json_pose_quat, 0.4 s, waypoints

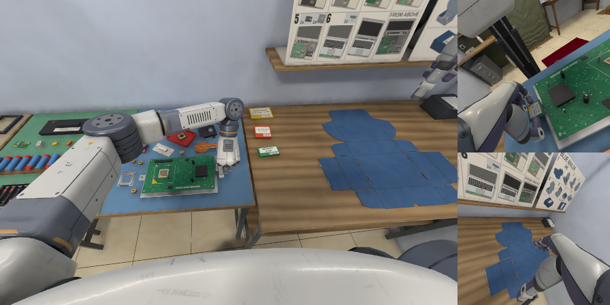R 410 -450 366, 0 0 -100, 62 -79 0, 96, tips 15 -12 123, 21 106 124, 4 106 125, -13 107 122, -28 104 102. L 442 -4 26, 0 14 -99, 100 -2 0, 19, tips 17 -22 107, 17 -69 108, 6 -44 69, -10 -41 61, -22 -40 56. Base. Head -5 54. Camera 123 -6 564, 59 -5 -81, -9 -100 0
{"right": {"position": [0.410, -0.450, 0.366], "rotation": [0.000, -0.945, -0.327, -0.001], "gripper": 0.096, "thumb": [0.015, -0.012, 0.123], "index": [0.021, 0.106, 0.124], "middle": [0.004, 0.106, 0.125], "ring": [-0.013, 0.107, 0.122], "little": [-0.028, 0.104, 0.102]}, "left": {"position": [0.442, -0.004, 0.026], "rotation": [0.052, -0.713, -0.697, -0.050], "gripper": 0.019, "thumb": [0.017, -0.022, 0.107], "index": [0.017, -0.069, 0.108], "middle": [0.006, -0.044, 0.069], "ring": [-0.010, -0.041, 0.061], "little": [-0.022, -0.040, 0.056]}, "base": [0.000, 0.000, 0.000], "head": [-0.088, 0.941]}

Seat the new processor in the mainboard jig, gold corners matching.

{"left": {"position": [0.442, -0.006, 0.028], "rotation": [0.053, -0.713, -0.697, -0.050], "gripper": 0.017, "thumb": [0.017, -0.023, 0.106], "index": [0.017, -0.066, 0.107], "ring": [-0.011, -0.041, 0.061], "little": [-0.021, -0.040, 0.055]}}
